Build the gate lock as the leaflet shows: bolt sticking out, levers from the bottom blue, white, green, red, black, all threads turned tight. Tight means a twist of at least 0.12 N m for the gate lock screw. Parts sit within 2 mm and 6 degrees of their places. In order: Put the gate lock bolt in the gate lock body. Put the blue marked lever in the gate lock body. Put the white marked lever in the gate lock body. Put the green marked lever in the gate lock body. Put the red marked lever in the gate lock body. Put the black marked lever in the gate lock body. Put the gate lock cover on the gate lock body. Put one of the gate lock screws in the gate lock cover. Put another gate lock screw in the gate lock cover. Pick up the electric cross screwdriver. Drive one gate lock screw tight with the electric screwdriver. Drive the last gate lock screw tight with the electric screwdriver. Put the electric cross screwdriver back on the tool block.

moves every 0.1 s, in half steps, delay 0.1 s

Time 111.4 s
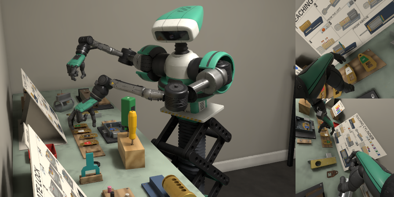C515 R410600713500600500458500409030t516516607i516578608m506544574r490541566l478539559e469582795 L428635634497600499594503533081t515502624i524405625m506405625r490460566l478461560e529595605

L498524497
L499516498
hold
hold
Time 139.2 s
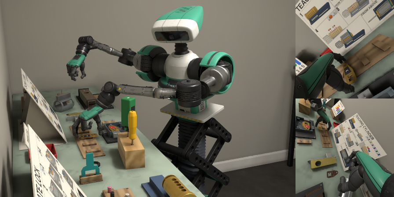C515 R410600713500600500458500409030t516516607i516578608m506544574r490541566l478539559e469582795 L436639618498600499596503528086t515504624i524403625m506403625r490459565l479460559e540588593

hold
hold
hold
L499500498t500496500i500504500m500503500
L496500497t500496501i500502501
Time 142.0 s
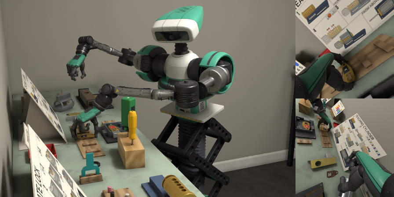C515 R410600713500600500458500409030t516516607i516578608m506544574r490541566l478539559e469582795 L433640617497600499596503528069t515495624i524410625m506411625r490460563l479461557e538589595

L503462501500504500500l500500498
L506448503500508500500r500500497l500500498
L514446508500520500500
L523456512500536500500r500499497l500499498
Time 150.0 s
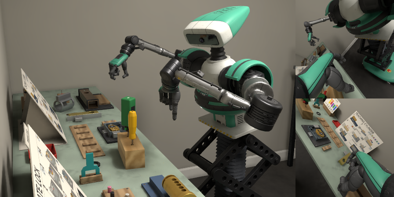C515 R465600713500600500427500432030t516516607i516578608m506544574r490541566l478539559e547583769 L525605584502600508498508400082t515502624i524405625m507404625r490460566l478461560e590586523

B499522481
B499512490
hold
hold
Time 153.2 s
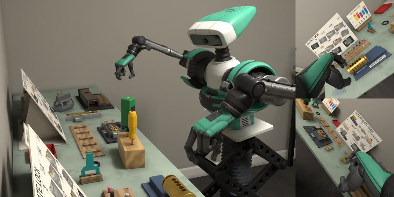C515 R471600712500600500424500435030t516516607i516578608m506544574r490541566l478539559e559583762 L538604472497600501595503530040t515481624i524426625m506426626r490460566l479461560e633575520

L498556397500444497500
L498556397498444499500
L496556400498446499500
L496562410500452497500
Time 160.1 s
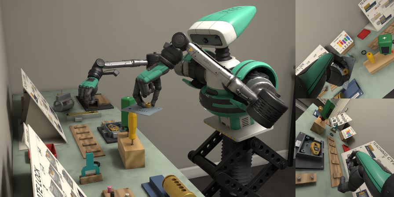C515 R432619661488596473483471406030t516516607i516578608m506544574r490541566l478539559e510582741 L499581538500600499599500516015t515468624i524439625m505438626r490457555l478458550e590580514

L458468605502524501500
L458472605500526500500
L459476607500528500500
L461482608500528500500e430480538
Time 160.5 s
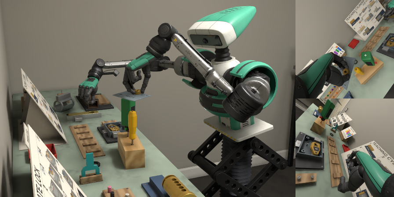C515 R432619661488596473483471406030t516516607i516578608m506544574r490541566l478539559e510582741 L490575559501600500600499499015t515468624i524439625m505438626r490457555l478458550e573577519

L463488609502528501500t501475490
L464492610500530503500
L464498610500532503500
L464504610500530500500
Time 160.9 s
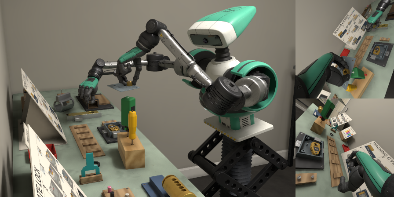C515 R432619661488596473483471406030t516516607i516578608m506544574r490541566l478539559e510582741 L483573581500600500598500478015t514469624i524440625m505438626r490457555l478458550e559573527

L467512610500528500500
L471530605502524501500
L476552594500518503500e466516537
L481574580502510501500
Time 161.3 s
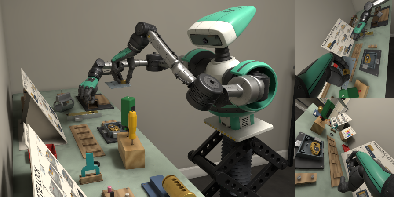C515 R432619661488596473483471406030t516516607i516578608m506544574r490541566l478539559e510582741 L476577603501600500592499461015t514469624i524440625m505438626r490457555l478458550e547573539

L488588568
L491596563
L492598561
L490596562
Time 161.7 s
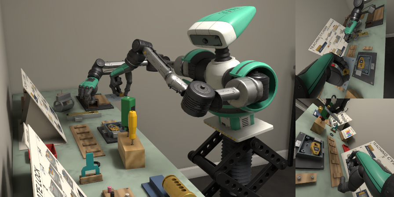C515 R432619661488596473483471406030t516516607i516578608m506544574r490541566l478539559e510582741 L473595617501600500591499458015t514469624i524440625m505438626r490457555l478458550e542580544

L490596562
L491594560e486536529
L492590556t503475490i497512496e489534529
L495580544e492532524
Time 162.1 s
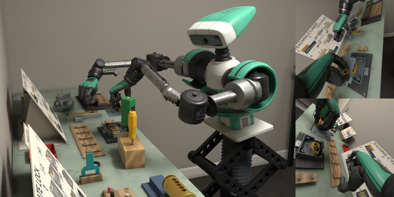C515 R432619661488596473483471406030t516516607i516578608m506544574r490541566l478539559e510582741 L471615629501600500591499458015t514469624i524440625m505438626r490457555l478458550e539589549

L496568529e497530515
L498548513
L499528504
L502512501
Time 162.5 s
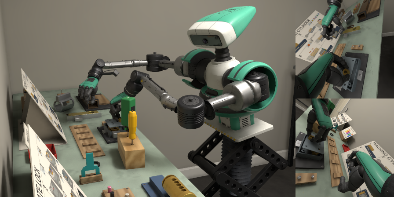C515 R432619661488596473483471406030t516516607i516578608m506544574r490541566l478539559e510582741 L470627634500600500591500458015t514469624i523440625m505438626r490457555l478458550e538594553

hold
hold
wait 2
L502500501499498504500
L504502505500494507500
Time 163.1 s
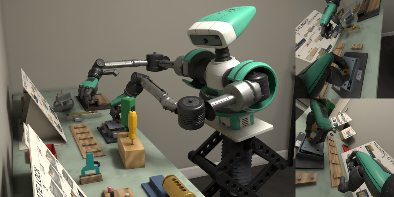C515 R432619661488596473483471406030t516516607i516578608m506544574r490541566l478539559e510582741 L470629634500600500591500458015t514469624i523440625m505438626r490457555l478458550e538595553

L504506505
L503506502
L500508500499500502500
L500508500
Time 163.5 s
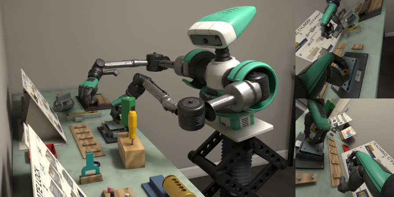C515 R432619661488596473483471406030t516516607i516578608m506544574r490541566l478539559e510582741 L470630635497600500592503461015t514469624i523440625m505438626r490457555l478458550e538596553

L500506500
L502504501
L501504498
L501504498
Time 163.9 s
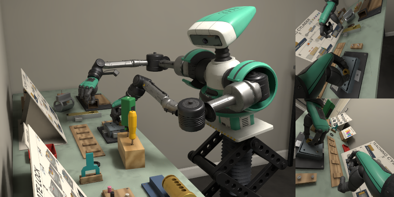C515 R432619661488596473483471406030t516516607i516578608m506544574r490541566l478539559e510582741 L470632635497600499592503461015t514469624i523440625m505438626r490457555l478458550e538597553

L501504498
L500502500
L500502500
hold
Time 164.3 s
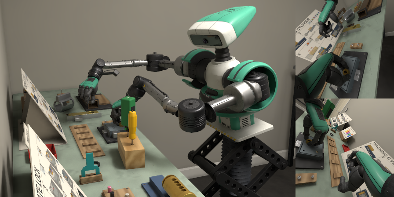C515 R432619661488596473483471406030t516516607i516578608m506544574r490541566l478539559e510582741 L470632635496600499592503461015t514469624i523440625m505438626r490457555l478458550e539597553

hold
L500502500t502487496i499506498m500508497
Lt500500501i500501500m500501500
Lt500501500i500499500m500499500
Lt500501500i500498500m500498500
Lt500502499i500498499m500498499
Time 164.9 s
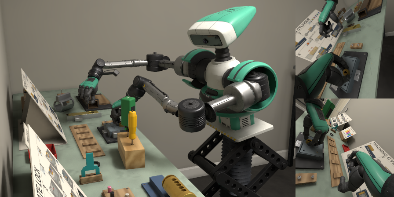C515 R432619661488596473483471406030t516516607i516578608m506544574r490541566l478539559e510582741 L470632635496600499592503461018t514471625i523439625m505437626r490457555l478458550e539597553

Lt500503500i500497500m500497500
Lt500506500i500494500m500494499r500502504l500501503
Lt501506501m501496500
Lr500502507l501502506
Lt501506501m501500500r500500504l501501503
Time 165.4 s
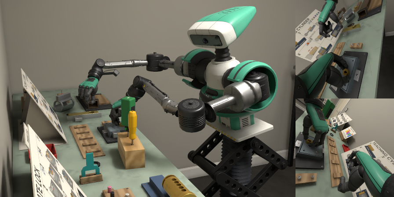C515 R432619661488596473483471406030t516516607i516578608m506544574r490541566l478539559e510582741 L470632635496600499592503461026t514473624i523433625m505431625r490458558l478459553e539597553

L503496500t502506501r500500503
L503488500r500500502l500500502
L502472501t502506501r500500502
L500456500t500499500r500500502
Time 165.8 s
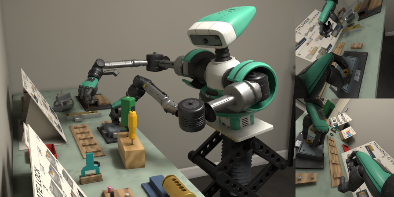C515 R432619661488596473483471406030t516516607i516578608m506544574r490541566l478539559e510582741 L470632635497600499592503461031t516478625i523432625m506431625r490459563l478460556e539597553

L502454501t499497500r500500502l500500502
L500464500
L502480501r500501501
Lr500501501l501501501
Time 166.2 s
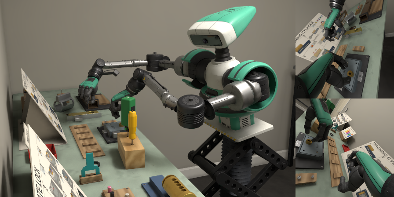C515 R432619661488596473483471406030t516516607i516578608m506544574r490541566l478539559e510582741 L470624635496600499592503461030t515476625i523432625m506431625r490459565l478460559e538594554

L500496500
hold
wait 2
R509502501504502498500t501505500i501494500 L498492493500502500500
R522504504510506497500t501511500i501489500 L492480487500504500500
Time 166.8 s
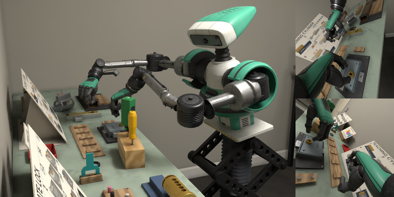C515 R432619661488596473483471406030t516516607i516578608m506544574r490541566l478539559e510582741 L470623635497600499592503461029t515476625i523432625m506431625r490460566l479461560e537593554

R542510506516512495500t501512500i501488500 L484460474502510501500
R562514510523518489500t501509500i501495500 L480444463502516501500e507472480
R579518513529522484500i501495500 L471428449502520501500
R588522515533524482500t500503500 L465424440502524504500
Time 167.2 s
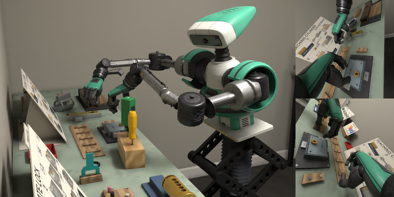C515 R440621663491598484475482405013t517528607i517567608m506544574r490541566l478539559e514581745 L468616631496600500589503455029t515476625i523432625m506431625r490460566l479461560e538590551

R581534515530522482500t499495499i500498499 L461442427502530504500
R563546512523518485500t500501497i501493497m500500498r500500498l501501499 L460466419501534506500
R537554507513512489500t501501500i500499500m500500501r500499500l501500500 L458494418502536507500
R518552503506506495500t500503499i500497499m499500500 L458512418501536508500
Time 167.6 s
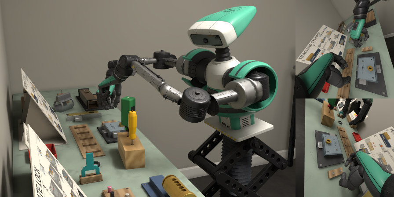C515 R456628666501600504460504408011t517527606i518563607m506544574r490541566l479539559e520580749 L460605617494600502578506438029t515476625i523432625m506431625r490460566l479461560e540587547

R504540501t501508498i501493498m500500498r500500498l500500498 L462526420501534508500
R503526500t500501500i500500501m500500501r500500501l500500501 L465528422501534508500
R500512500t500499501i499503501m500500501 L469526430502530507500
Ri499506502 L474520441502526507500
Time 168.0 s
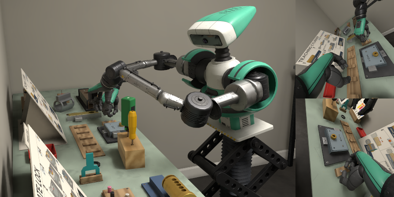C515 R458636667503600507458508410001t518534605i519557606m506543572r490540564l479539558e520582749 L452609601490599506561511421029t515476625i523432625m506431625r490460566l479461560e542590546

L482514460501518506500
L489510477500510503500
L495504489
L498500496500502500500
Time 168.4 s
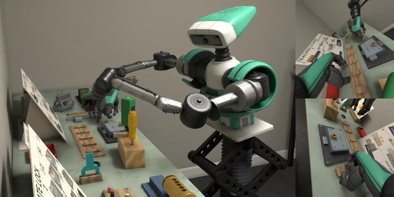C515 R458637667503600507458508410008t517531606i518563608m506543574r490540566l479539560e520582749 L448612592488599509549514414029t515476625i523432625m506431625r490460566l479461560e541591547

hold
hold
hold
R500508500
R498514499
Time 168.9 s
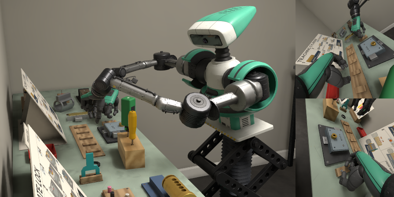C515 R458637667503600507458508410008t517531606i518563608m506543574r490540566l479539560e520582749 L448612592488599509548514414029t515476625i523432625m506431625r490460566l479461560e541591548

R497520500
R497518500500498497500
R500518500
R500516500500500500500
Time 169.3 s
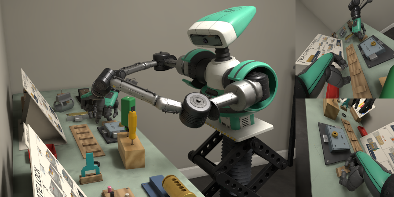C515 R457640667504600507458508409008t517531606i518563608m506543574r490540566l479539560e520582749 L448612592488599509548514414029t515476625i523432625m506431625r490460566l479461560e541591548

R502512501
R502510501
hold
hold
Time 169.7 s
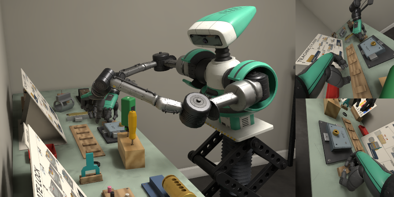C515 R457642667504600507458508409008t517531606i518563607m506543574r490540566l479539560e519583749 L448612592488599509548514414029t515476625i523432625m506431625r490460566l479461560e541591548

hold
R502498501
R502494501
R502492501i499500501
hold
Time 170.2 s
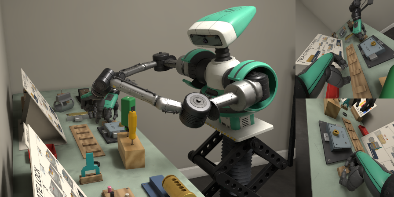C515 R457642667504600507458508409008t517531606i518563608m506543574r490540566l479539560e519583749 L448612592488599509548514414029t515476625i523432625m506431625r490460566l479461560e541591548

hold
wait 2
Rt500505500i501495500
hold
Ri501494499
